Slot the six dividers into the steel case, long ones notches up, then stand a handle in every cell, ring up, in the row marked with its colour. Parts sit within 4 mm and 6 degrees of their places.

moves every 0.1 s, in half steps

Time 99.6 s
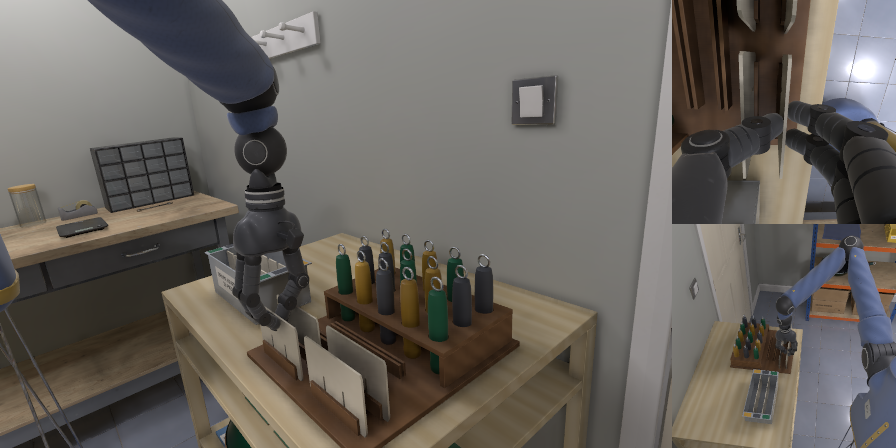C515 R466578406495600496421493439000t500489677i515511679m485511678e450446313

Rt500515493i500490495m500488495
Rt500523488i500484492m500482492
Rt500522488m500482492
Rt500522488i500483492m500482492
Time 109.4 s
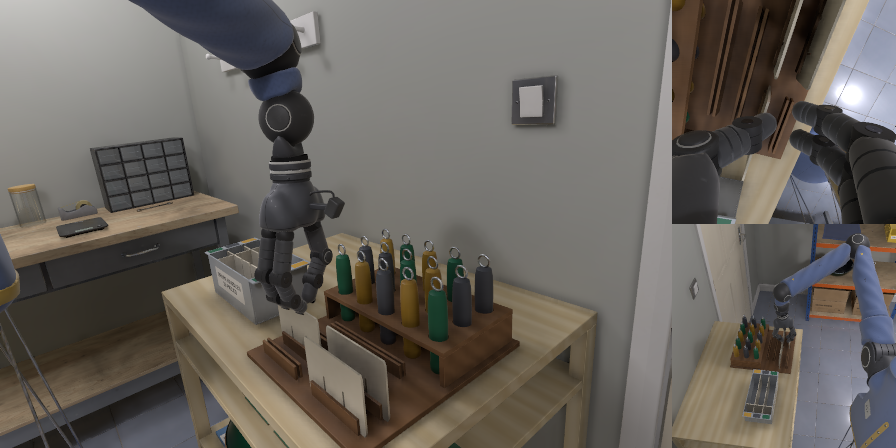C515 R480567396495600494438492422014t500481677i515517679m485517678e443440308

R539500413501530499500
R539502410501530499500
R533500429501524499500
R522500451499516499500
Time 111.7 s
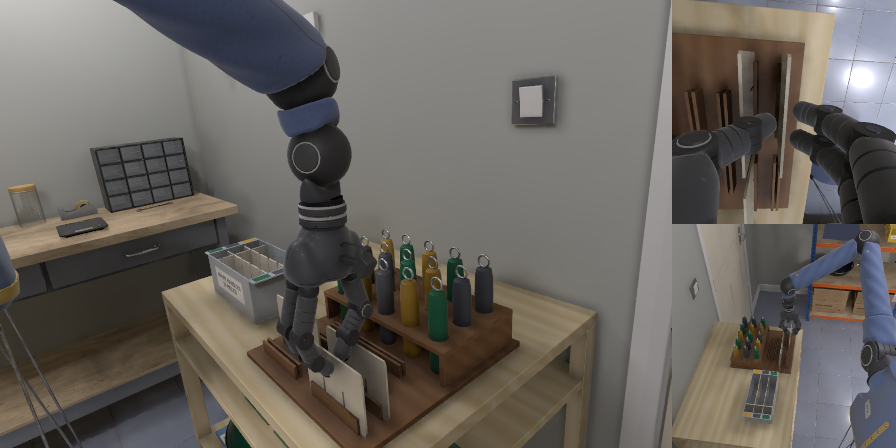C515 R489578375494600496421493440014t500481677i515517679m485517678e436437303

R497496500
Rt500504500i500495500m500496500
Rt500505500i500494500
Rt500505500i500494500m500495500
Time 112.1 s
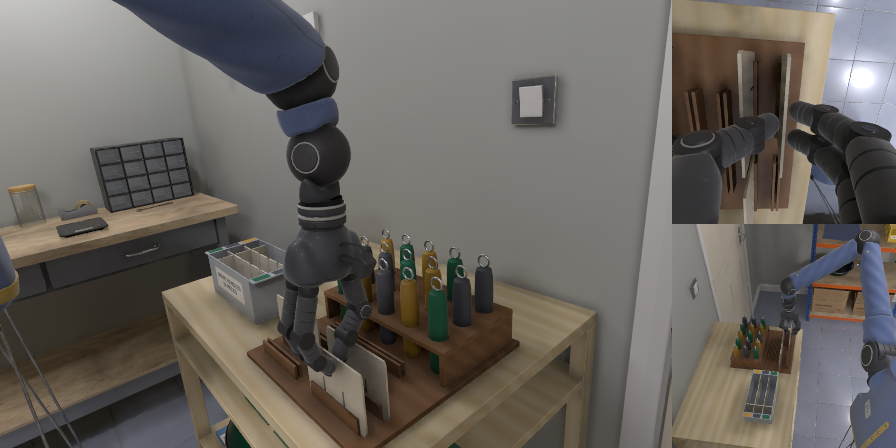C515 R489578375494600496421493440006t500485677i515513679m485514678e436437303

Rt500505500i500494499m500495500
Rt500505500i500494499m500495500
Rt500505500m500495500
Rt500504498i500497499m500498499
Rt500512494i500490496m500492496
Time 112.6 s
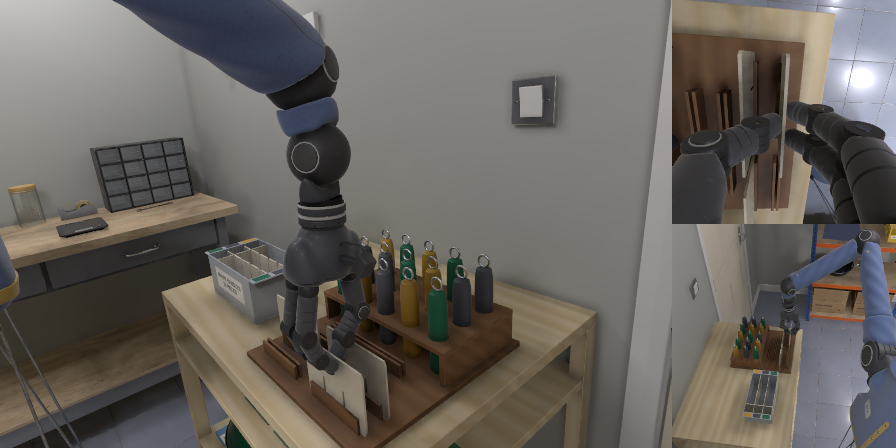C515 R489578375495600496421493440000t500488677i515510679m485510679e436437303

Rt500520489i500484492m500485492
Rt500522488i500482491m500483492
Ri500482491
hold
hold
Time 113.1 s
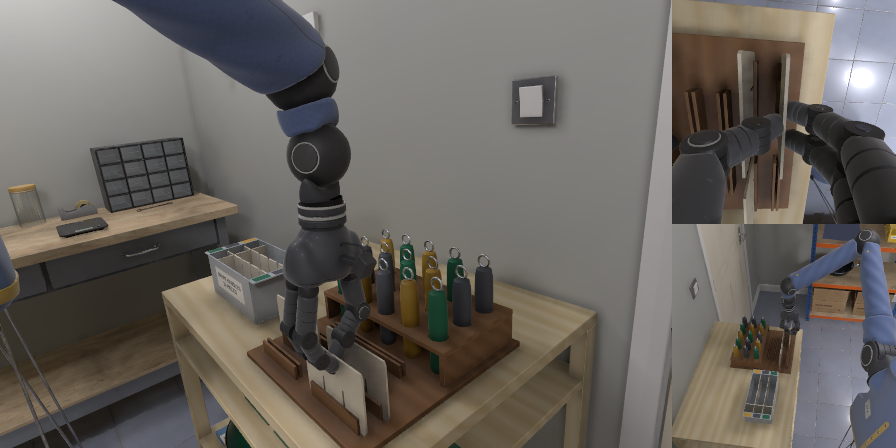C515 R489578375494600496421493440000t500490676i515509678m485509677e436437303

R497476500
R497450500
R494420503
R490404510500496500500
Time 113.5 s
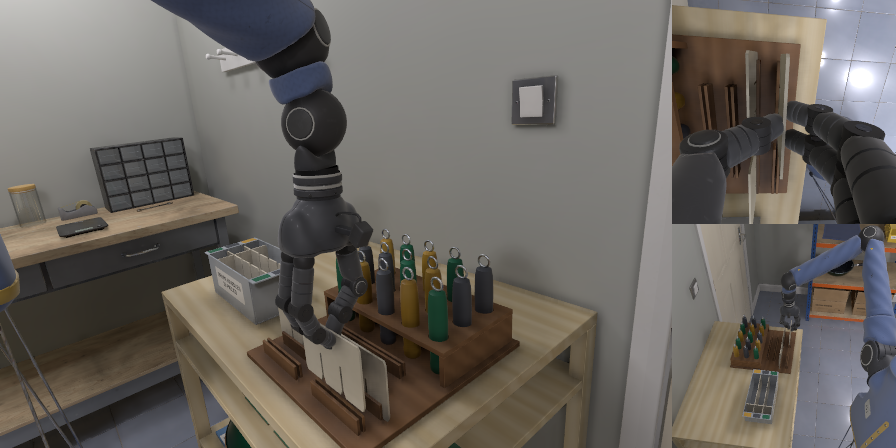C515 R489566375495600496421493439000t500490676i515509678m485509677e432431303

R484406531500490500500
R473418554500482503500
R463442576500472503500
R459462591499466501500
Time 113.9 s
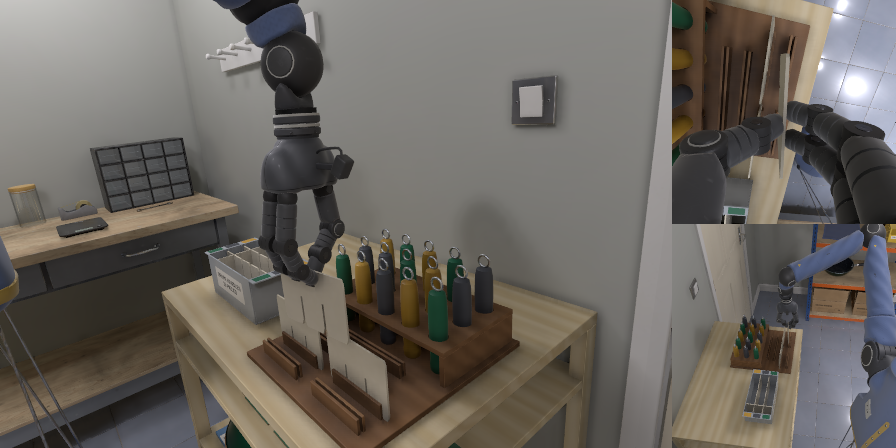C515 R483550388496600495432493427000t500490676i515509678m485509677e431424306

R455480596499462501500
R456490591501462501500
R456494589501462501500
R458498584501462501500
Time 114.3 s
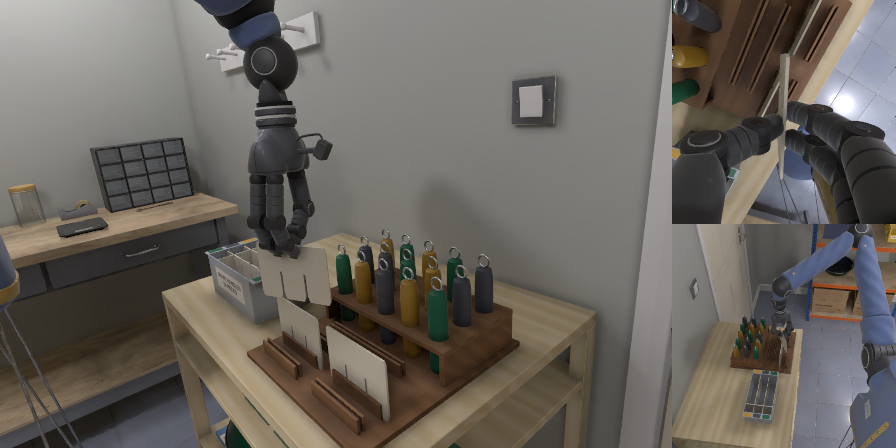C515 R475549408497600493455492411000t500490676i515509678m485509677e440423317

R458500584501462501500e537482563
R461498581501464501500e531474566
R459498583501462501500e528474569
R461498581503462503500e525474572
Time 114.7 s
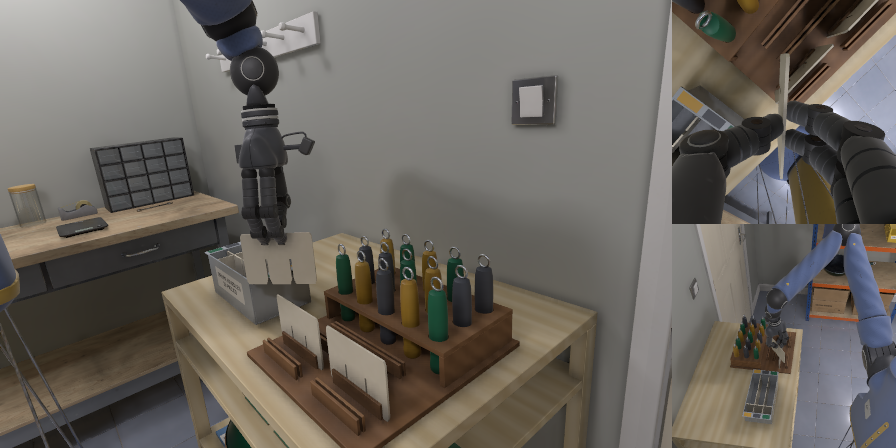C515 R467549425499600492482492402000t500490676i515509678m485509677e447416334

R461498581503462503500e523474572
R461498581503462500500
R461500581503462500500
R461498581503462500500
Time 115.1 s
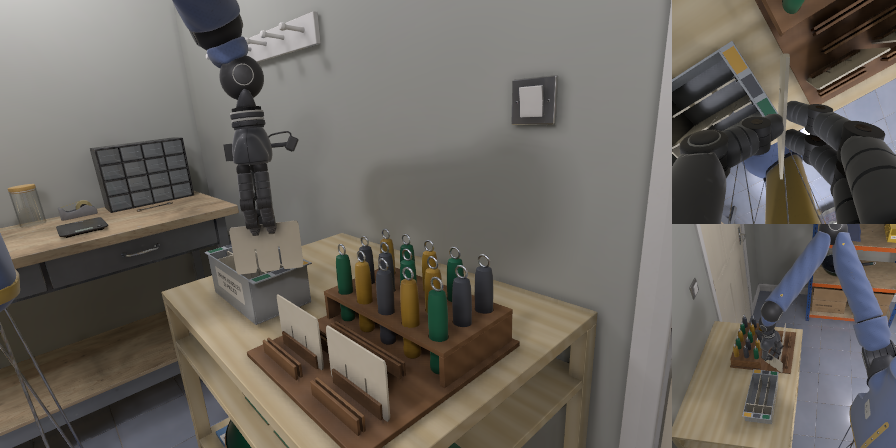C515 R459549443501600492511491401000t500490676i515509678m485509677e452407354

R459498583501462501500
R458498584503462503500e513486582
R456498589503462503500e527512570
R456498591503462500500e539534569
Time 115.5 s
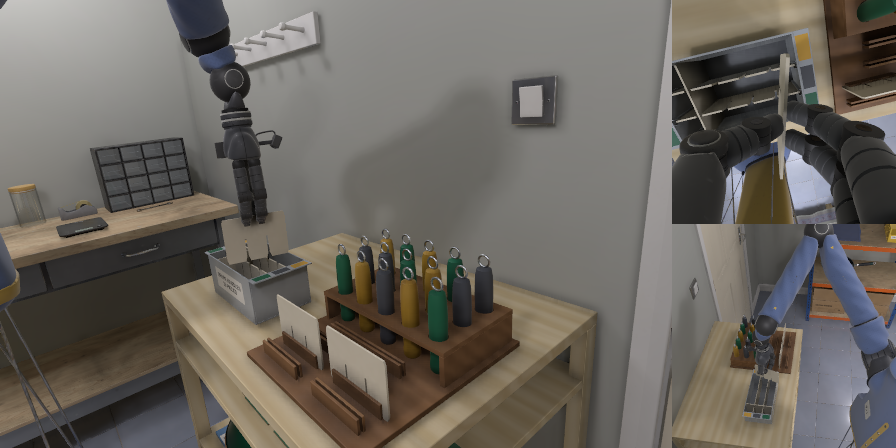C515 R450549462502600492538492408000t500490676i515509678m485509677e455403375

R456500591503464500500e540538571
R458498590501466501500e538540573
R463498576501472501500e528532560
R471498553501482501500e519526541
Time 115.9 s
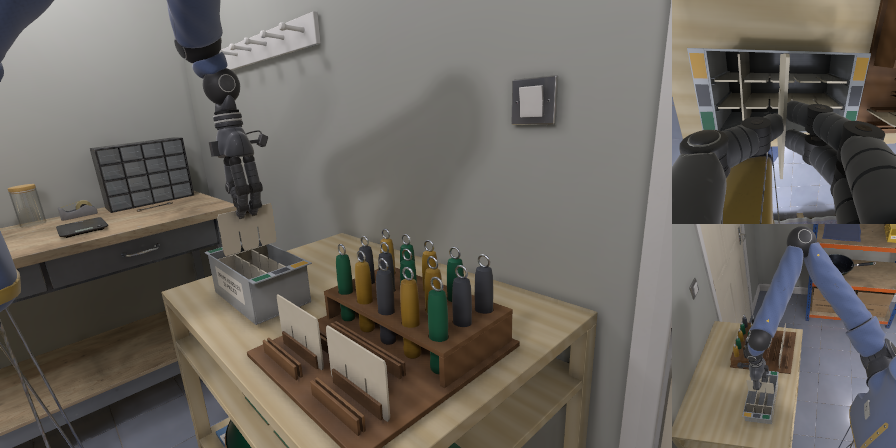C515 R444549478504600493557492418000t500490676i515509678m485509677e461409392

R484498526503492500500e514520514
hold
R497498497501500501500
hold
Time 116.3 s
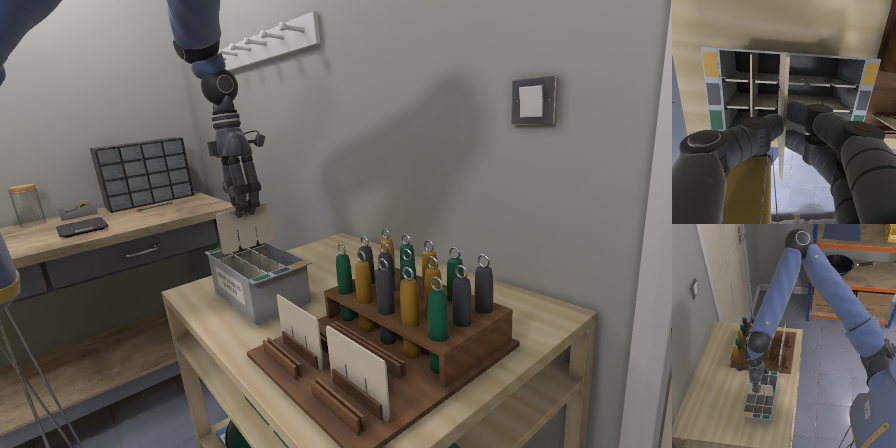C515 R442549481504600494560493420000t500490676i515509678m485509677e463411394

hold
R496508501501502499500
R494518500501502496500
R494524500
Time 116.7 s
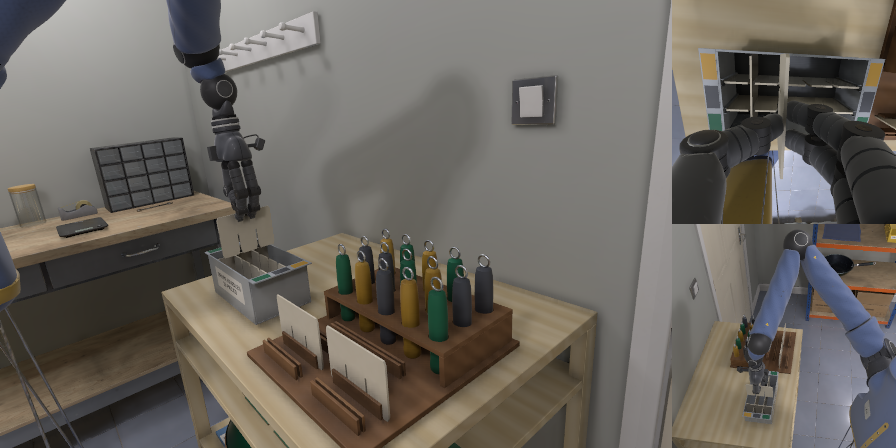C515 R442552481505600494559492420000t500490676i515509678m485509677e463412395

R496526499
R496530499
R497534500
R497542500
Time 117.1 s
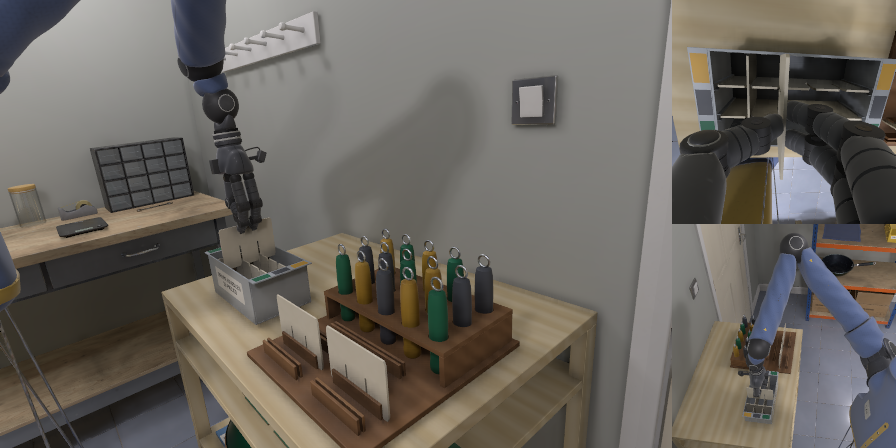C515 R441560481505600494559492420000t500490676i515509678m485509677e465415399

R497550500e522538518
R497552500e522542518
R497552500501502499500e520538517
R497540500e514530514
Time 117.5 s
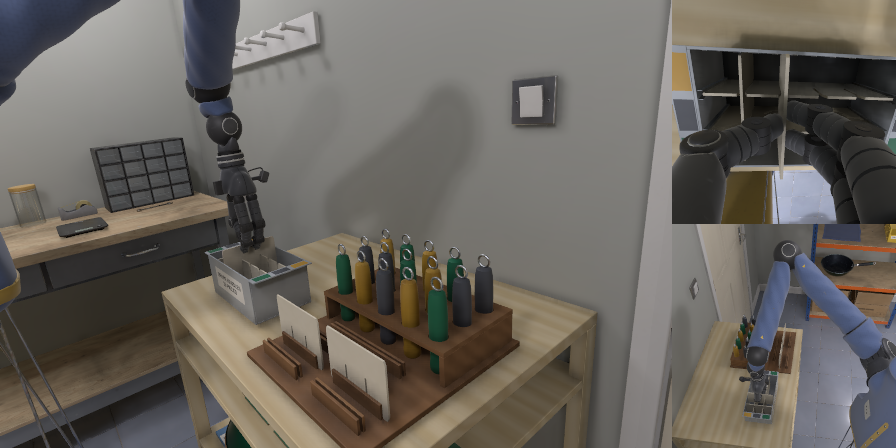C515 R441572481505600494558492419000t500490676i515509678m485509677e469422404

R499528501t500516493i500486494m500487495e511524508
R499512501t500505498i500495498m500496498
Rt500499500i500501500m500501500
Rt500498500i500502500m500502500
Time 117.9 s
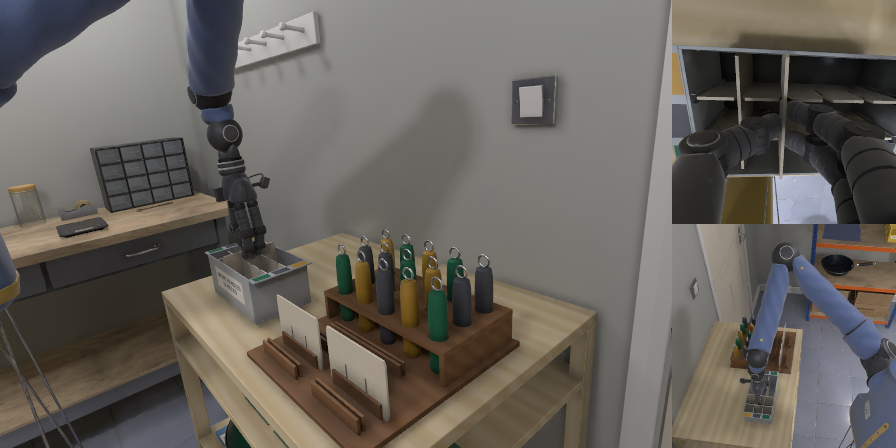C515 R441574481505600494558492419000t500488677i515510678m485510677e470424406

Rt500497500i500503500m500503500
R499500499t500496499i500505500m500505500
Rt500494499i500508500m500507500
R497498500t500496500i500509501m500505500
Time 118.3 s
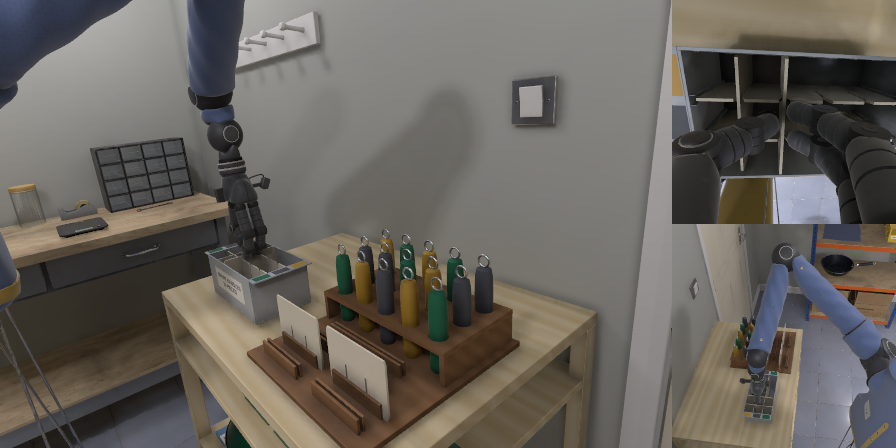C515 R441575481505600495558492419009t500483676i515513677m485516677e470424405

Ri500509502m500503501
Ri500507502
Ri500506502
hold
hold
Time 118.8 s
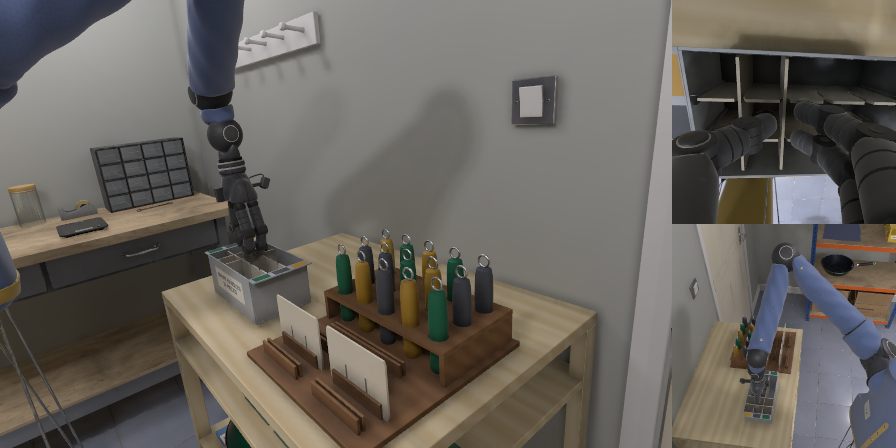C515 R441575481506600495558492419014t500481676i515519678m485518678e470424406

R497478500i500503501
R499454496i500502501
R504428484500506500500i500498500
R509416470500516500500i500496499e484470427
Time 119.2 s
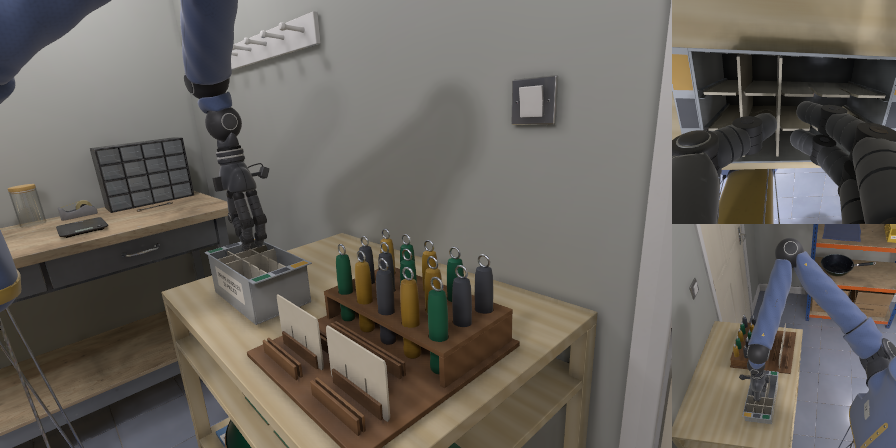C515 R442566480505600495557493418015t500481676i515521679m485518678e467419400

R517428453500526500500e490486412
R526448442499534501500e495500407
R529468439499538501500e498512412
R527478440497538500500e500518419
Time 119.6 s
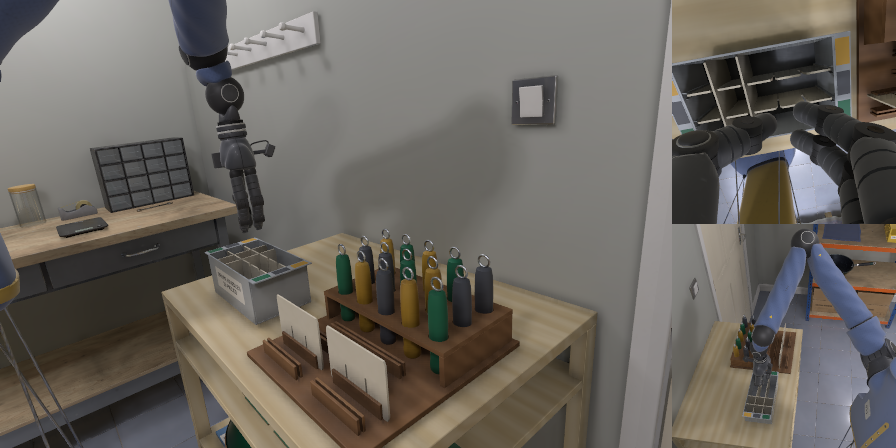C515 R447555470504600494540493409014t500481676i515518678m485518678e465417379

R523486444497538500500
R523490444499538499500
R524494446499538499500
R522496446500538500500
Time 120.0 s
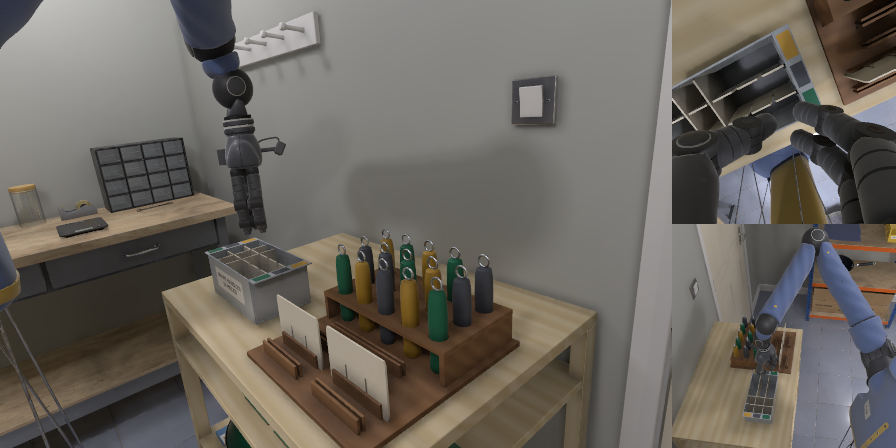C515 R453552456501600493509493401014t500481676i515518678m485518678e464422363

R522496449500536500500e486510439
R522496449499536499500e482500447
R522496449497538500500e483504448
R522498449497538500500e481502451
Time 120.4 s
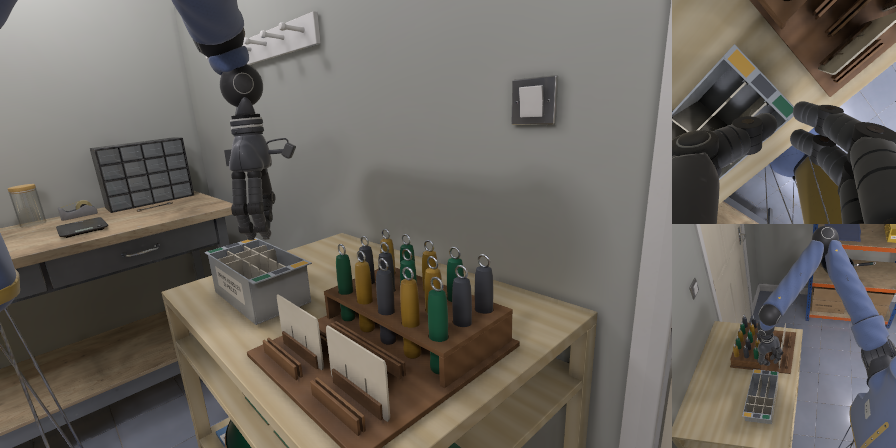C515 R458552444499600494481493402014t500481676i515518678m485518678e461424350

R523500447499538499500e481510445
R522502449499536499500e481510445
R522508446500536500500e479506449
R523512444500538500500e481516445
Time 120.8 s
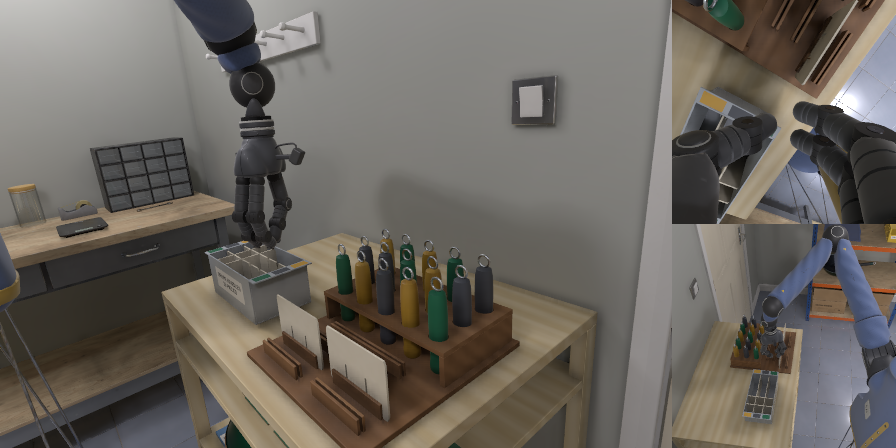C515 R464554433496600494454493411014t500481676i515518678m485518678e456425338

R524520443499538499500e482514452
R526532442499536499500e485522455
R527540440499536499500e490544446
R524548440499534499500e496564443
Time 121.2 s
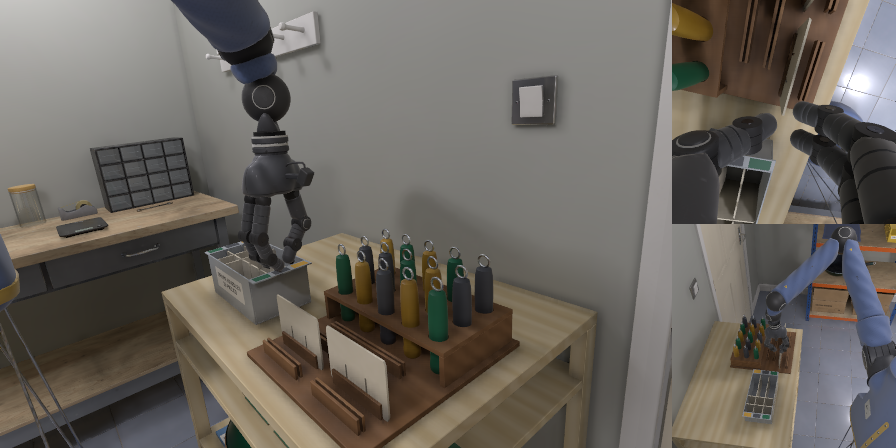C515 R470561420495600496431493428014t500481676i515518678m485518678e452431327

R519544449499528499500e496558452
R513532463499520499500
R505516483
R499502496499502499500
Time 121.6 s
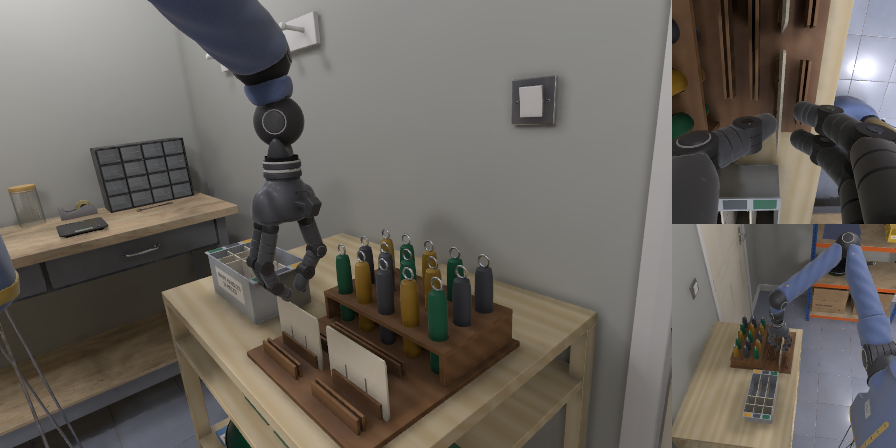C515 R473569412494600496421493439014t500481676i515518678m485518678e451440319

hold
hold
hold
hold
hold
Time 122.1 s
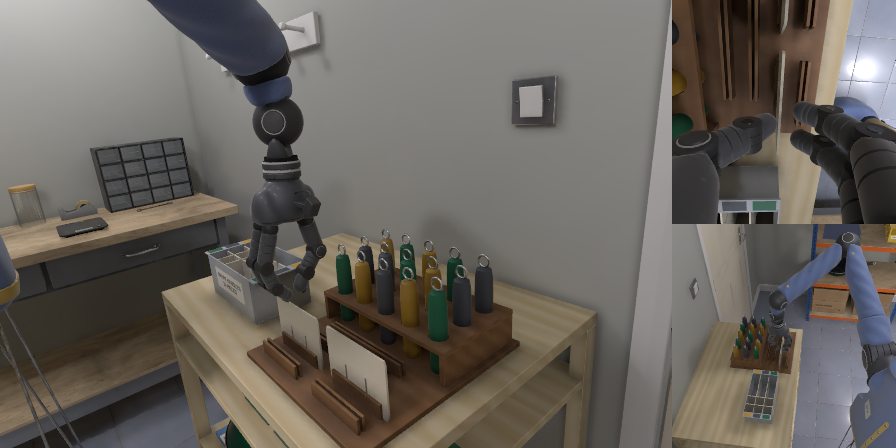C515 R473569412494600496421493439014t500481676i515518678m485518678e451440319

R499496499
hold
hold
hold
R500510500
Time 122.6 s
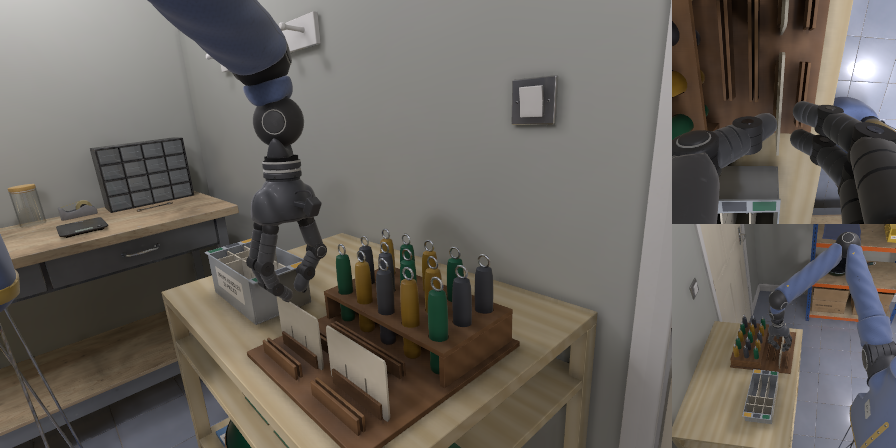C515 R474568412494600496421493439014t500481676i515518678m485518678e451440319

R501522501
R501530501
R500530500
R499526499
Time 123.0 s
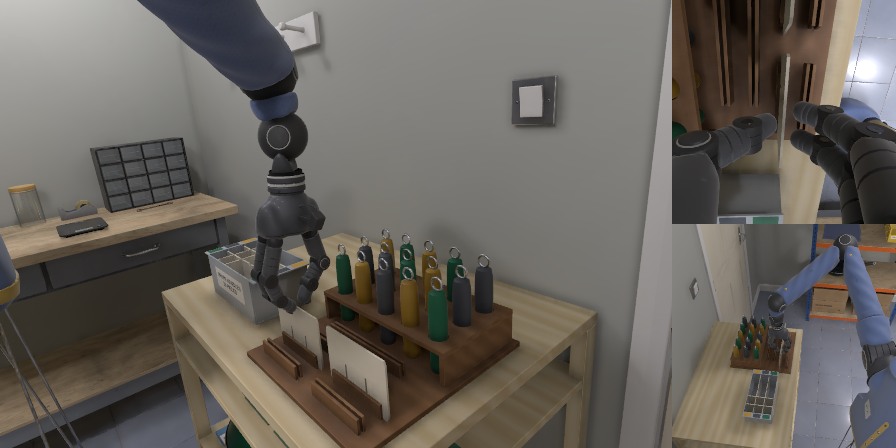C515 R474575412494600496421493439014t500481676i515518678m485518678e454443320

R497520500
hold
R496500501
hold
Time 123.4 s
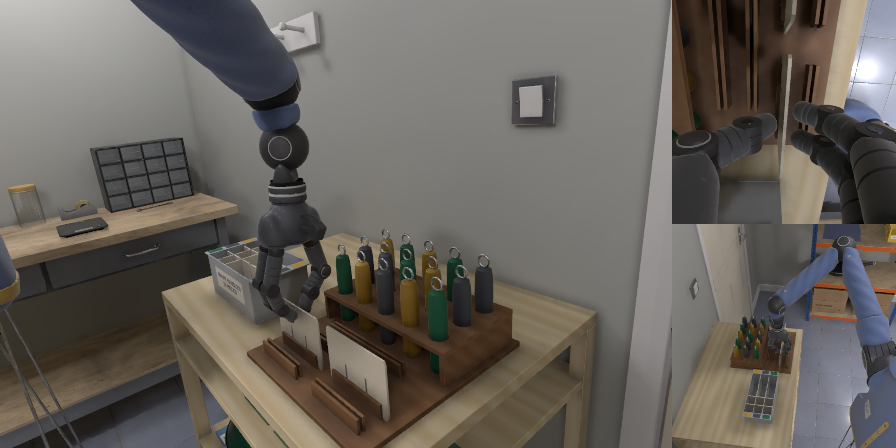C515 R474578412494600496421493439014t500481676i515518678m485518678e455445321

Rt500503500i500496500m500495500
Rt500504500i500495500
Rt500504500i500495500m500494500
Rt500504500i500495500m500494500
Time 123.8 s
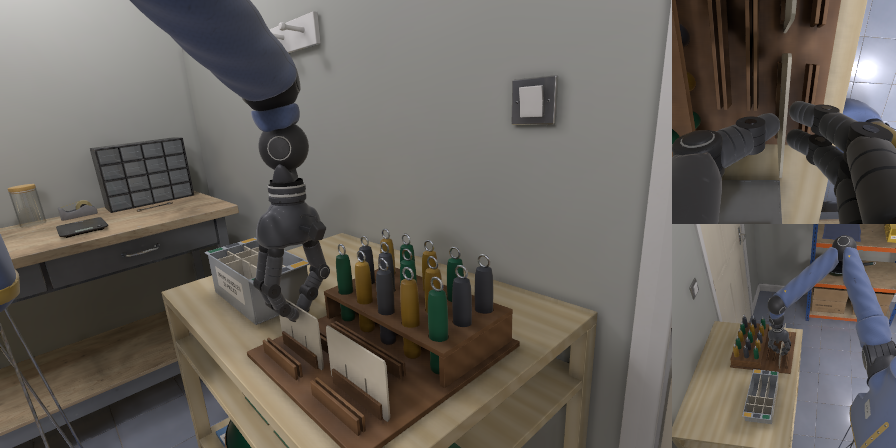C515 R474578412494600496421493439006t500485676i515514678m485513678e455445321

Rt500504500i500495500m500494500
Rt500504500i500495500m500495500
Rt500501500i500499500m500498499
Rt500508496i500494497m500493496
Rt500516492i500488494m500487493
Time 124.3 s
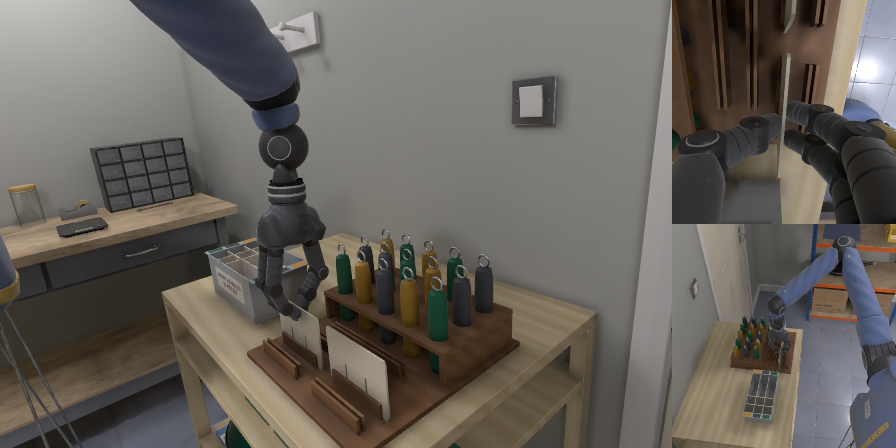C515 R474578412494600496421493439000t500488676i515509678m485509678e455445321

Rt500522488i500484492m500482491
hold
hold
R497476500t500520490
R497452500
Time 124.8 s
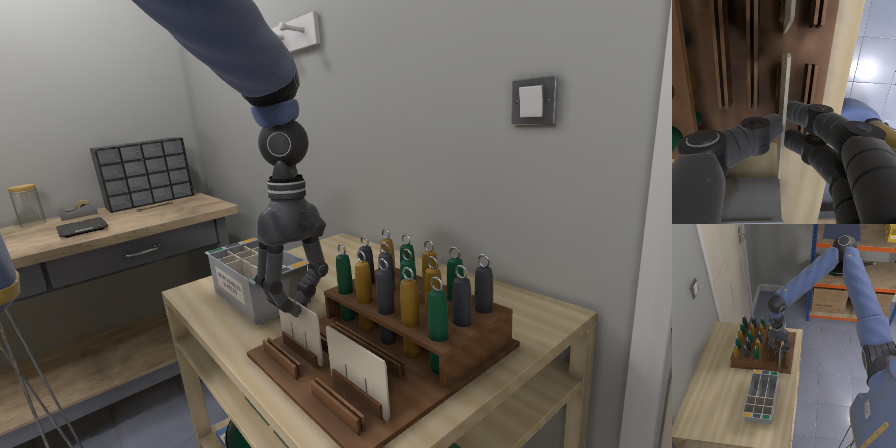C515 R474575412494600496421493439000t500489675i515509677m485508678e454444320

R496426501
R494410506500496500500
R488410524500486500500
R480420541499476501500e492434537
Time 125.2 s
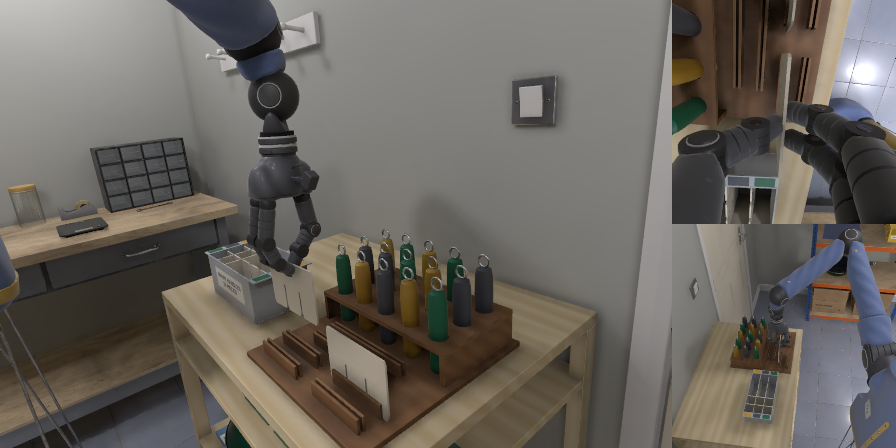C515 R473557415495600496425494434000t500489675i515509677m485508678e449434320

R476444551499468501500e497424555
R476464554500464500500e501436557
R476476551500464500500e507458551
R475482549501464501500
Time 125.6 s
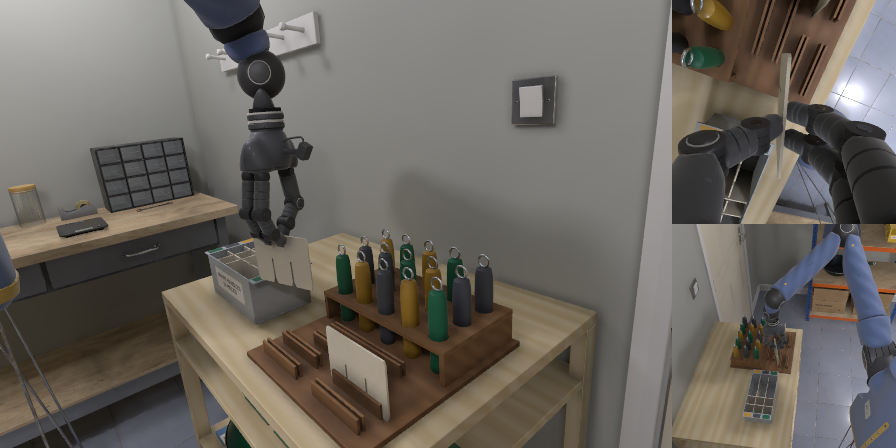C515 R468550426497600493445493417000t500489675i515509677m485508678e449418334

R475490546501464501500
R475492546500462500500
R478494546500462500500
R478494546501464501500
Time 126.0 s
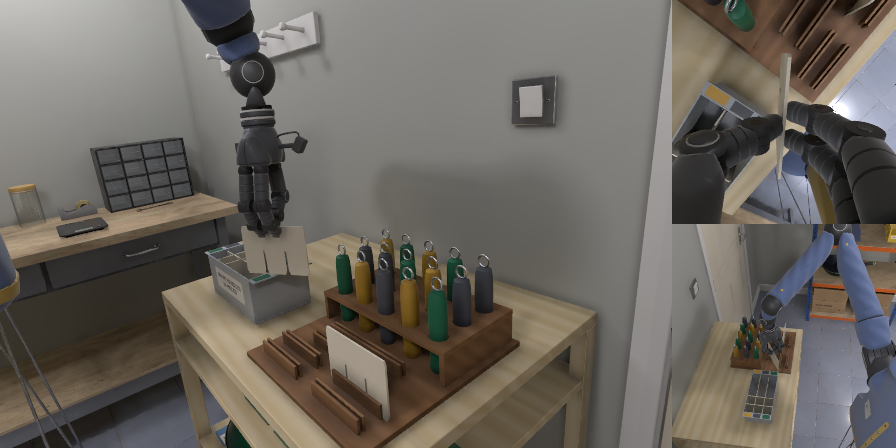C515 R464549436498600492471492405000t500489675i515509677m485508678e451411346

R477496544501464501500
R478498543503464500500
R477498544503464500500
R477498544500464500500
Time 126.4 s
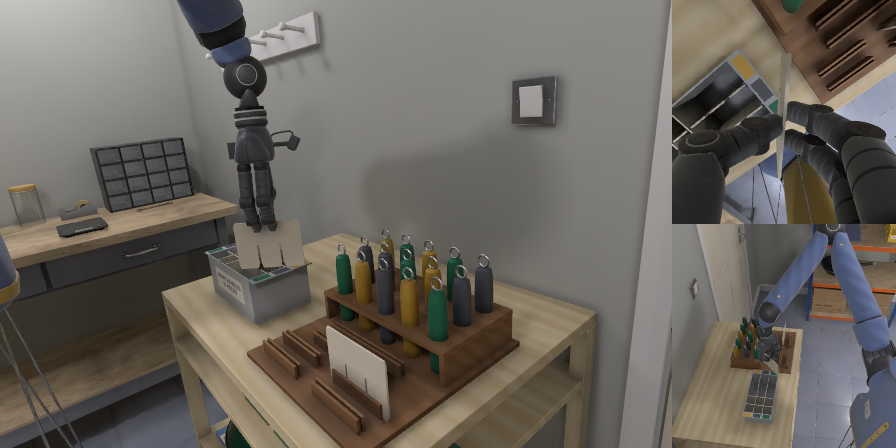C515 R460549446500600493498493400000t500489675i515509677m485508678e452407357

R477498544500464500500
R477498544500464500500
R477498544501464501500e506496539
R475496546501462501500e515510534
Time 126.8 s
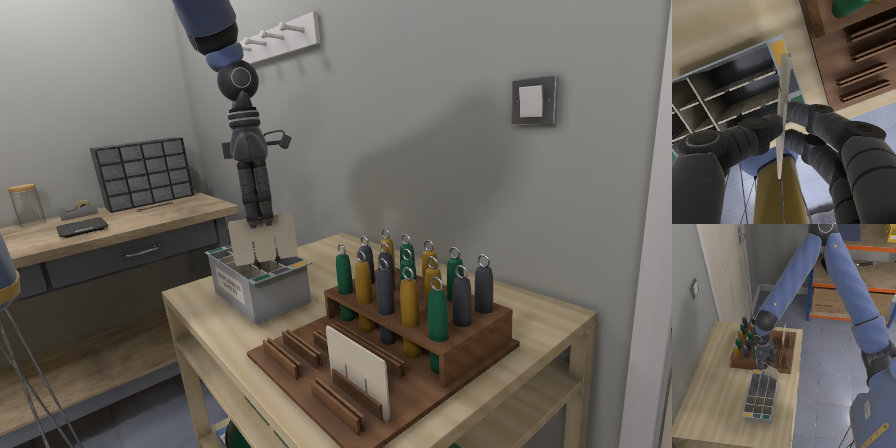C515 R455549456502600492525492404000t500489675i515509677m485508678e453402370

R475498546501464501500e518512536
R475498549501464499500e520516536
R474498550501464499500e526526536
R474498550500466500500e529532533
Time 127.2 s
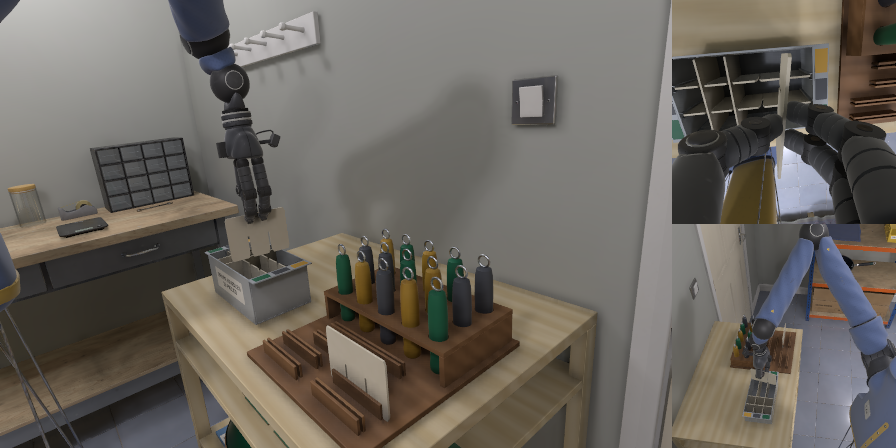C515 R451549466504600493551492414000t500489675i515509677m485508678e457405379

R480498541501474501500e527534524
R484498529501482501500e517524517
R490498516e509510508
R493498504500498500500e506506503
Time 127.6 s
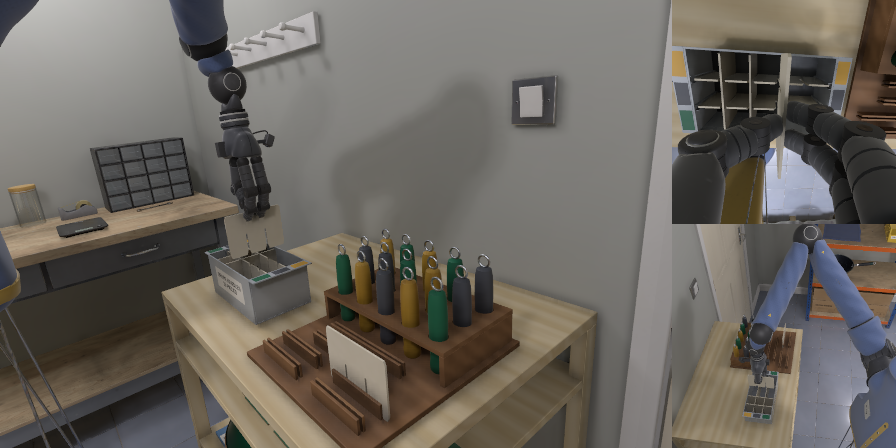C515 R449550472504600494560492420000t500489675i515509677m485508678e460408384

hold
hold
R497508500501498499500
R494520500
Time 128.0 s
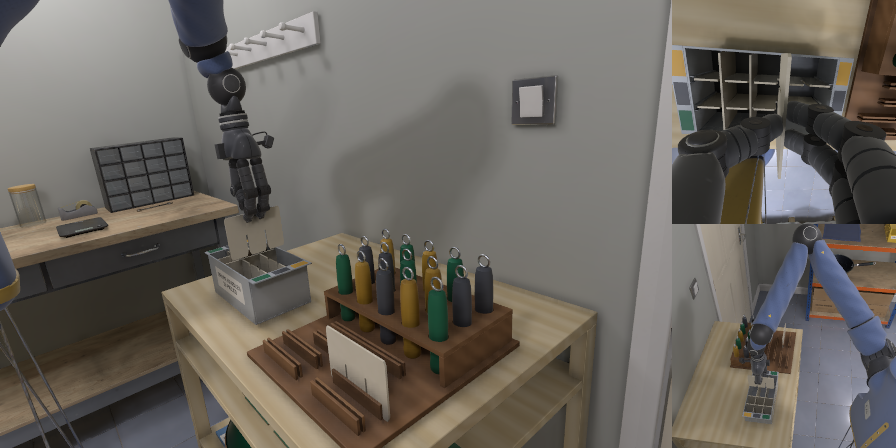C515 R448551472505600494561492421000t500489675i515509677m485508678e460408385

R493526499
R496526499
R496530499
R497532500
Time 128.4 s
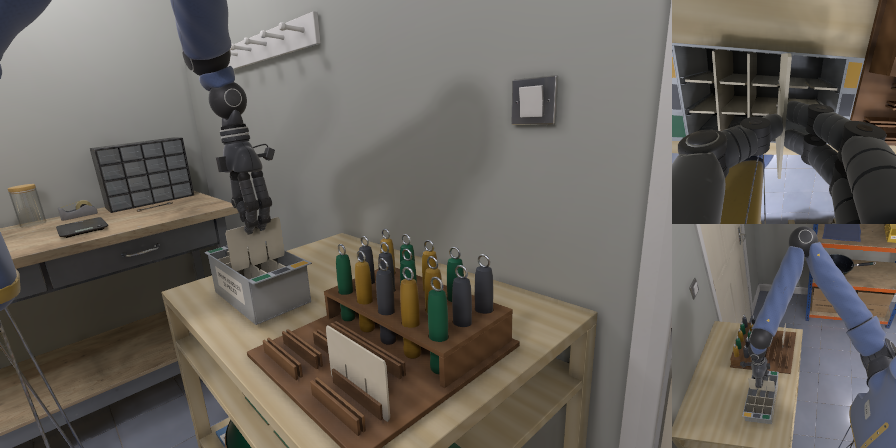C515 R448558472505600494561492421000t500489675i515509677m485508678e463411388

R497542500
R497550500e522536518
R497554500e523540519
R497550500e522538518
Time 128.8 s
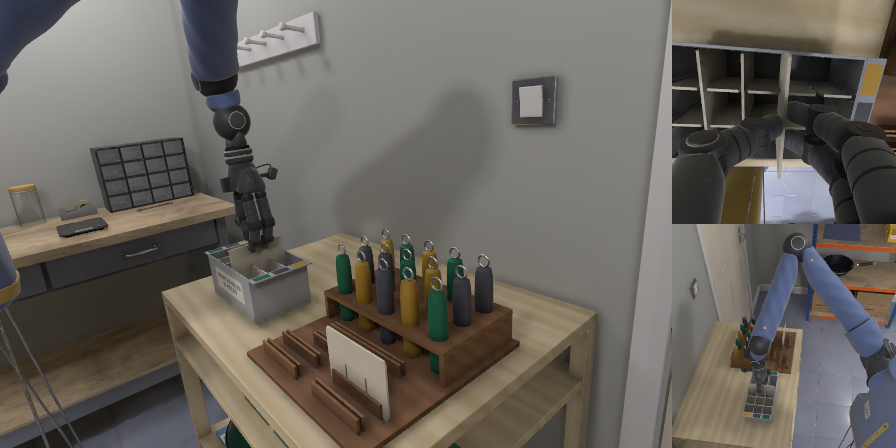C515 R448569472505600494561492421000t500489675i515509677m485508678e466417393

R497540500e517530514
R497528500t500515493i500488495m500487495e513524510
R497512500t500505498i500496499m500495499e507518504
Rt500499500i500501500m500501500
